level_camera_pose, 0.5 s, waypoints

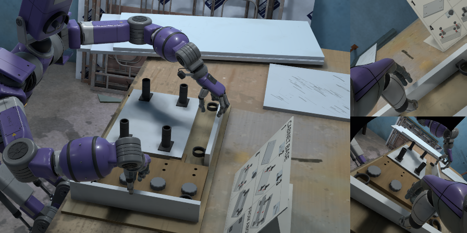R -72 1049 1237, 0 100 1, 22 -1 97, 43, tips 15 17 124, 24 75 125, 6 76 125, -10 40 66. L 178 1044 1644, 0 100 0, -95 0 30, 43, tips 15 -18 124, 24 -76 126, 6 -76 125, -10 -41 66. Base. Camera 1941, 3 55 84, 100 -5 0
R482762559500600501522499597043t500500500i500500500m500500500r500500500 L545761661500600500405500530043t500500500i500500500m500500500r500500500 B500500500

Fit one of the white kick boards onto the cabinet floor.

R482762559500600500521500598043m501500500r500500499 L549762657500600500402500522044m501500500r500500499
